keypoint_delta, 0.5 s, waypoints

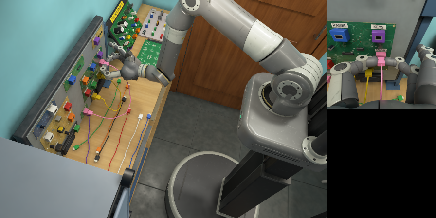R -160 914 841, -93 18 31, 32 0 95, 11, tips 0 -19 156, 30 95 176, 0 15 159, -30 95 176. Base. Camera 1946, 10 83 56, 99 -11 0

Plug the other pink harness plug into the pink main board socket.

R480499505504501512497500491t500520489i500501500m500468478r500501500 B500500500
